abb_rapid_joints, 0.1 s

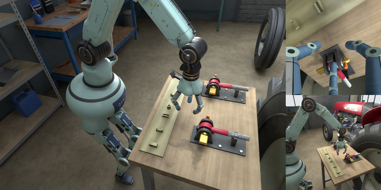R joints 11 21 108 1 44 -41, 441 -86 112, -1 -1 -100, 87 49 -1, 59, tips 0 -38 146, 32 19 147, -33 19 147. Torso joints 279. Base. Camera 520 -659 671, -33 68 -65, 93 37 -9
MoveAbsJ [10.6,20.5,108.4,1.5,43.8,-41.2], vmax, fine, tool0;
g_MoveTo 59.4;
Set_thumb [0.0,-37.7,146.3];
Set_index [32.4,18.7,146.7];
Set_middle [-32.8,19.1,146.5];
Set_torso [279.2];
Set_base [0.0,0.0,0.0];

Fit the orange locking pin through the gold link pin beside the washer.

Stop;
